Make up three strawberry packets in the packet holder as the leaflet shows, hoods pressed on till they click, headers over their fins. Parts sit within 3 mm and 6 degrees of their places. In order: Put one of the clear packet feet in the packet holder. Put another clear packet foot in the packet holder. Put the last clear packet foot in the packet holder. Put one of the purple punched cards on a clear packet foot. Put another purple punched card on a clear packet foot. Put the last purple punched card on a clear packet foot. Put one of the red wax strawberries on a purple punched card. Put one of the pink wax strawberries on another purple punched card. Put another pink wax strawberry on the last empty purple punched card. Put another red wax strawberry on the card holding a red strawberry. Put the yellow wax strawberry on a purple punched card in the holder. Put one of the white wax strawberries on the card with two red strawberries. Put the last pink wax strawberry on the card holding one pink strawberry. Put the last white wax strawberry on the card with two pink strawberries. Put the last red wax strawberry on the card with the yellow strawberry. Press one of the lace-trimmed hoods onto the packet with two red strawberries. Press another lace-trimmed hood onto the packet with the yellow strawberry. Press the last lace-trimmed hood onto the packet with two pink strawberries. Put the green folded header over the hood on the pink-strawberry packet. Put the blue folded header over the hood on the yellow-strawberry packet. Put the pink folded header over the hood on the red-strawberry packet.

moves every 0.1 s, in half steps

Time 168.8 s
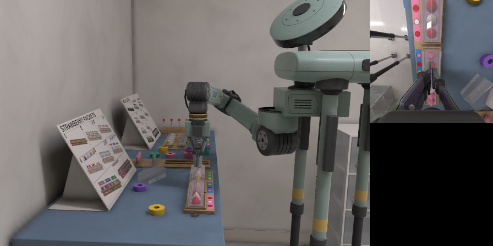C509 R511581549500600500400500508001e546537631

R500510500
hold
hold
R500500500
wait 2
R500502500
R500506500
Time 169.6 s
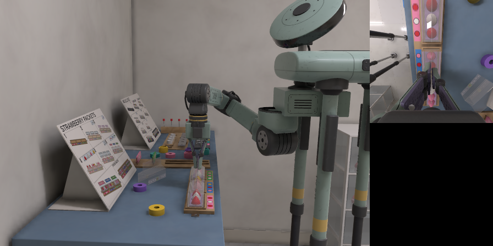C509 R511582549500600500400500508001e546538631

R500510500
R500512500
R500512500
R500512500
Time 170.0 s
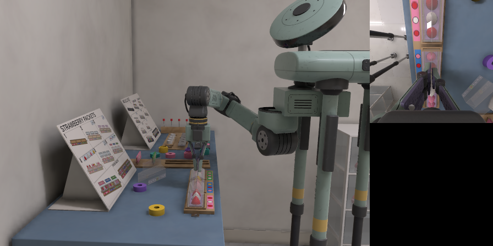C509 R511585549500600500400500508001e546540631

R500510500
R500510500
R500512500
R500518500
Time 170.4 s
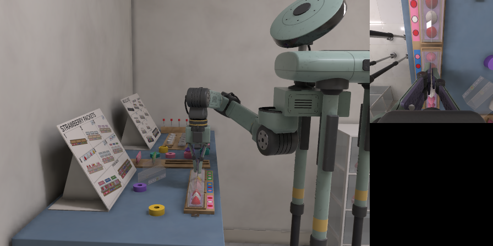C509 R510586549500600500400500508001e545540631

R500522500
R500524500
R500502500
hold
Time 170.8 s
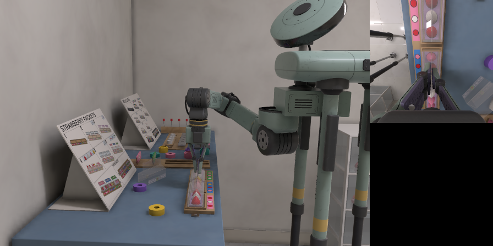C509 R511586549500600500400500508001e545540631

hold
R500502500
R500502500500500500500
hold
R500502500500500500514
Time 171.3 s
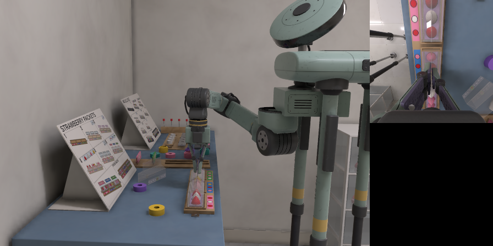C509 R510586549500600500400500508001e545540631

R500500500
R500492500
R500478500
R500458500
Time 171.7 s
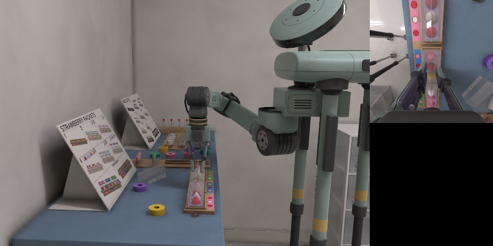C509 R510584549500600500400500508020e545540631

R500438500e503468493
R493432505500502500504e505466493
R478446514500504500500e505478497
R459468529500512498500e518470496
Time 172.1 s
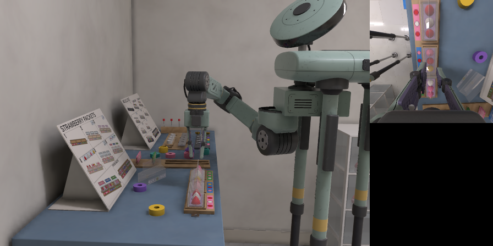C509 R508571551500600500400500509024e546534630

R435490543500522498500e528464498
R423506554500528500500e516482499
R416514560500530502500e502500500
R416518558500530502500e491504498
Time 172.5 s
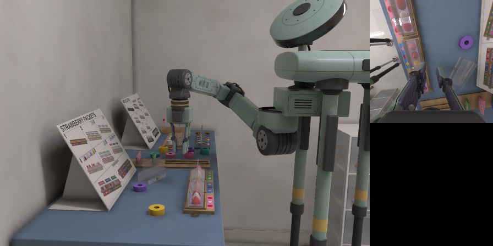C509 R493571561501600499404501528024e549530629

R414518558500532502500e483506495
R416520558502530502500e478506494
R421520552502528502500e476506493
R430522547500524502500e476508493
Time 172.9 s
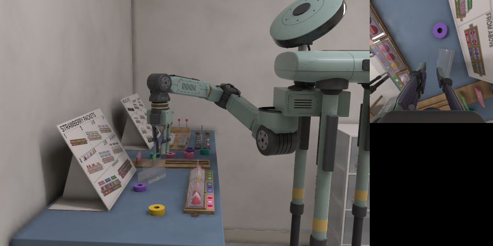C509 R474575574501600500413501549024e544531628

R446526535500516502500
R464528524503510504500
R482524512
R495514503
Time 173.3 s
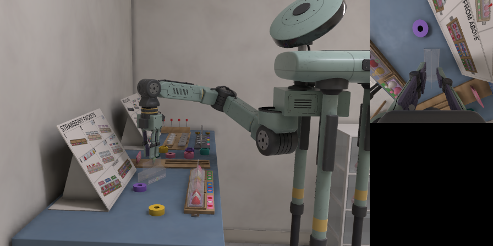C509 R466580579500600500417500556024e541534628

hold
R500502500500500500500
hold
hold
R502514500
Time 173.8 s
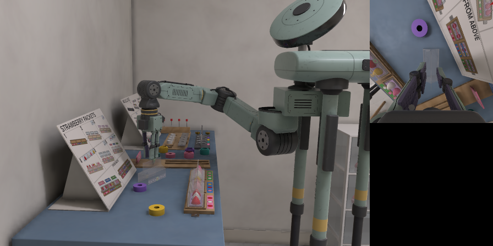C509 R466581579500600500417500556024e541534628

R502528500500498500500
R502536500
R500536500e503514505
R500528500e503508504
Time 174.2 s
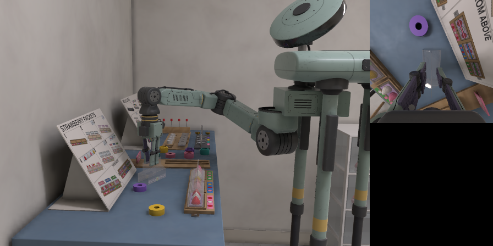C509 R466587579500600500417500555024e541538629

R500518500e503506504
R500508500
hold
hold
R500500500500500500476
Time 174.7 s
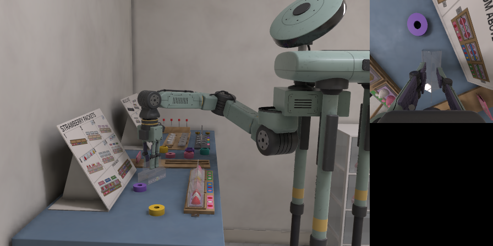C509 R466590579500600500417500555024e541538629

hold
hold
hold
hold
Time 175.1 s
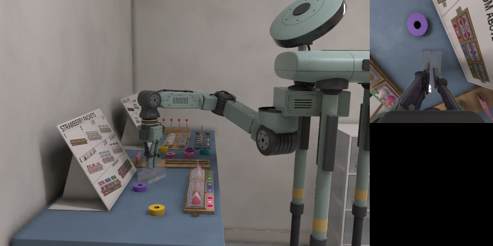C509 R466591579500600500417500555004e541539629

hold
hold
hold
R500486500
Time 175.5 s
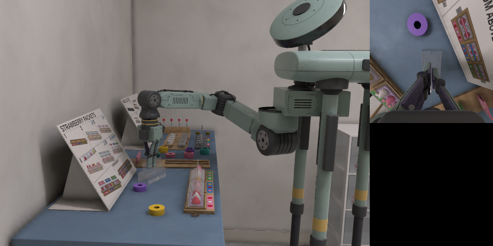C509 R466591579500600500417500555001e541539629

R502468502
R515450501500496500500
R529438502500490500500e525474503
R558444505500480500500e547476511
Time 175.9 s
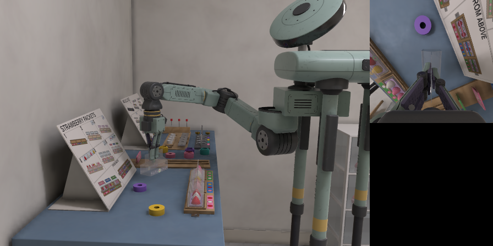C509 R470580580500600500415500552001e544535629

R585456508500470500500e567488521
R600466509500466498500e576502526
R604470508500466498500e580502523
R602472508500466498500e592482512
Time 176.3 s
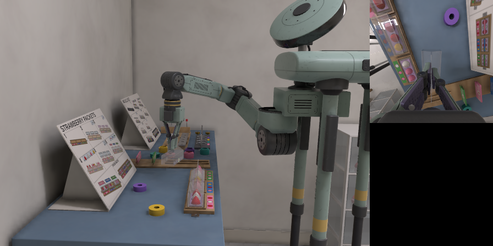C509 R490572582499600500405499531001e561533634

R599472507499466496500e591484508
R593480506499472496500e585494506
R577494507500478498500e579490499
R552518504500486498500e559498498
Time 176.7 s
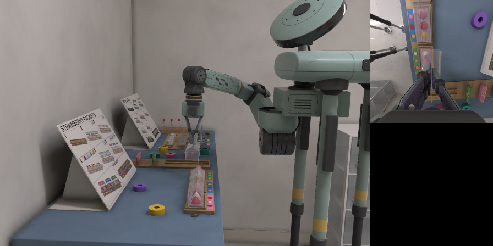C509 R507568583499600500401499512001e580530635

R529540500e529516504
R510556500e512526508
R502556500e506526509
R502544500e503520505
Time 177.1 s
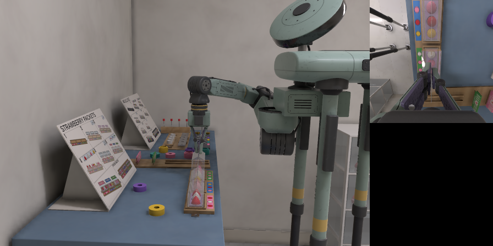C509 R513579583500600500400500508001e584535636

R500526500500500500500e503510504
R500512500e500506502
hold
hold
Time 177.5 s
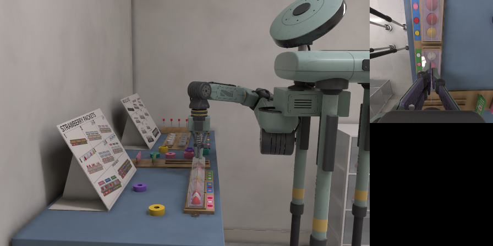C509 R513582583500600500400500508001e584536637

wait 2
R500502500
R500506500
R500510502
R500512502
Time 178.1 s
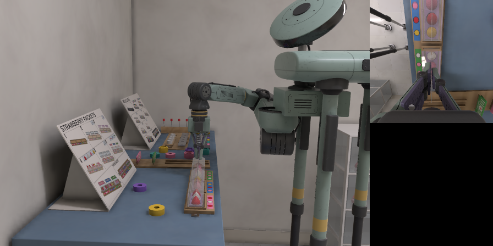C509 R513583583500600500400500508001e584537637

R500512500
R500512500
R500512500
R500512500
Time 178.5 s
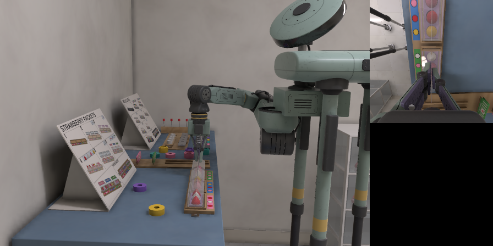C509 R513586584500600500400500508001e584538637

R500514500
R500518500
R500522500
R502522500
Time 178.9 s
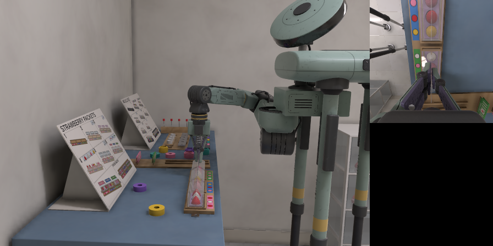C509 R513586584500600500400500508001e584539638

R500502500
hold
R500502500
hold
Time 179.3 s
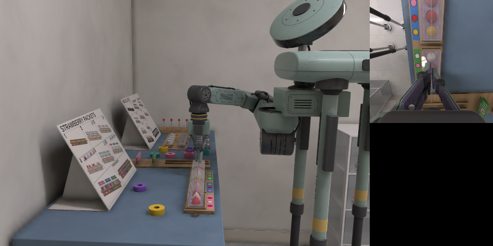C509 R513586584500600500400500508001e584539638

hold
hold
R502500500500500500514
R502498500
R500484500
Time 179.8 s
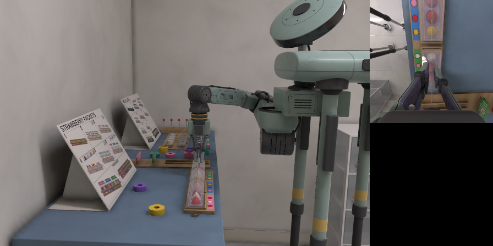C509 R513585584500600500400500508015e584539638

R500468500
R500446500e499474494
R497432505500500500506e498466490
R485440517e493474493
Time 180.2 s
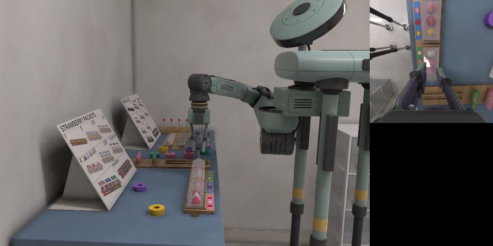C509 R513575584500600500400500508023e584534636

R468462535e485488497
R450490555500498498500e482496500
R436510570e485486497
R430520577500498500500e481488498
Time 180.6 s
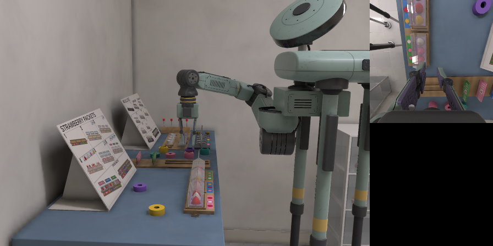C509 R503571595501600500400501507026e580531636

R430524579500498502500e472506502
R429528582500498502500e462520505
R428528580502498502500e456522505
R428528578502498502500e454520503
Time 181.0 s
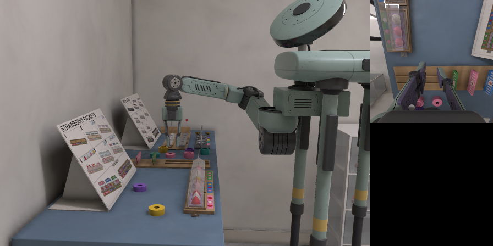C509 R485577614501600499400501505026e572534636

R428528580502498502500e451518500
R430528577503498504500e451518498
R437530572503498504500e453520497
R447532560502498502500e456520496
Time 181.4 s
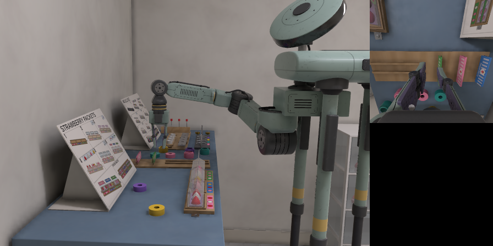C509 R471583630501600499400501504026e561538636

R462532542e467516496
R476528525
R488520513
R495510505
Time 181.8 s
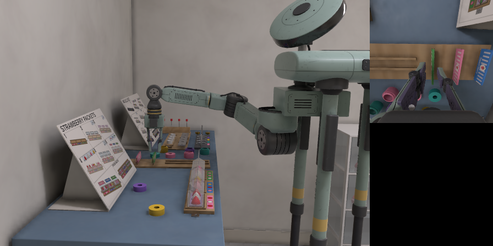C509 R467589635500600500400500503026e556542635

hold
hold
hold
R498510500
R494522501
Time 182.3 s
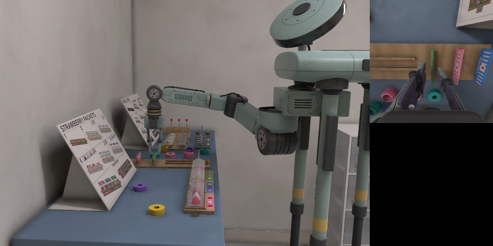C509 R466589635500600500400500503026e556542635

R496530501
R498532500
R500524500
R500514500
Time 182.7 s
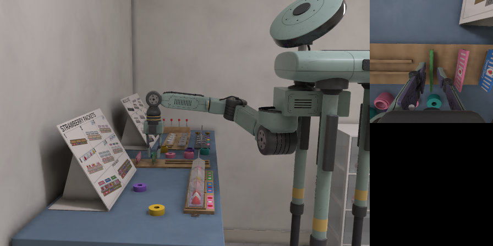C509 R466596635500600500400500503026e555546636

R500506500
R500502500
R500500500500500500474
hold
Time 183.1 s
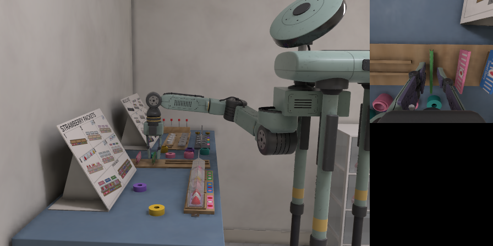C509 R466596635500600500400500503026e555546636

hold
hold
hold
hold
